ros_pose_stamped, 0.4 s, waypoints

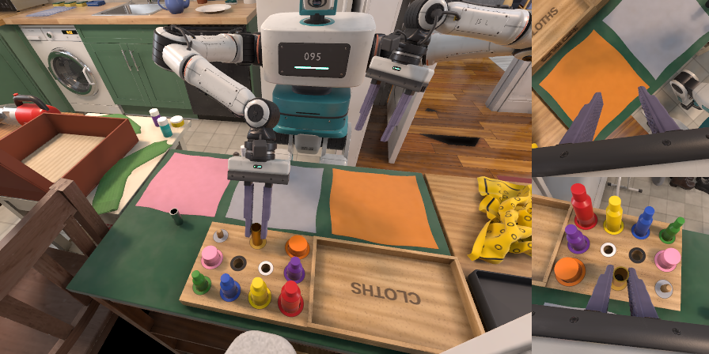R 622 -65 76, 57 3 -82, 7 -100 1, 24. L 331 181 178, 28 -19 -94, -56 -83 0, 62. Base. Camera 913 46 553, -69 -19 -70, -22 97 -5
right_pose: {position: {x: 0.6216, y: -0.0651, z: 0.0762}, orientation: {x: -0.954, y: -0.035, z: -0.299, w: 0.007}}
right_gripper: {position: 0.0242}
left_pose: {position: {x: 0.3314, y: 0.1807, z: 0.1783}, orientation: {x: 0.941, y: -0.291, z: 0.166, w: 0.050}}
left_gripper: {position: 0.0620}
base: {forward: 0.0000, left: 0.0000, turn_left: 0.000}

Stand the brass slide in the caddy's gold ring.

right_pose: {position: {x: 0.6216, y: -0.0652, z: 0.0762}, orientation: {x: -0.954, y: -0.034, z: -0.299, w: 0.008}}
right_gripper: {position: 0.0391}
left_pose: {position: {x: 0.3320, y: 0.1808, z: 0.1784}, orientation: {x: 0.941, y: -0.289, z: 0.166, w: 0.050}}
base: {forward: 0.0000, left: -0.0001, turn_left: 0.000}
